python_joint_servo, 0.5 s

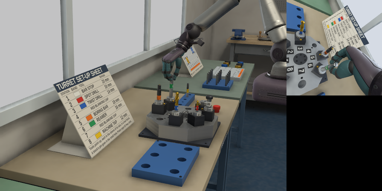R joints 21 32 37 108 25 24 -73, 508 168 216, 0 0 -100, 50 86 0, 8, tips 15 34 124, 24 57 125, 7 57 125, -10 43 56, -22 42 51. Torso joints 741. Base. Camera -185 1636 590, 48 -83 -27, -86 -50 2
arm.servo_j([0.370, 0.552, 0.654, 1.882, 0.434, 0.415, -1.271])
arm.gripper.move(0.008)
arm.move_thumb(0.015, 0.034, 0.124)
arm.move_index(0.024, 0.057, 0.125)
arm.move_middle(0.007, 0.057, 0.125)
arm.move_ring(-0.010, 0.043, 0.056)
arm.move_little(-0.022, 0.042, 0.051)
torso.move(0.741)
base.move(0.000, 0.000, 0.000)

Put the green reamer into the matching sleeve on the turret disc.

arm.servo_j([0.377, 0.635, 0.663, 1.902, 0.426, 0.330, -1.316])
arm.gripper.move(0.000)
arm.move_thumb(0.016, 0.044, 0.121)
arm.move_index(0.023, 0.052, 0.124)
arm.move_middle(0.006, 0.051, 0.123)
arm.move_little(-0.021, 0.041, 0.051)
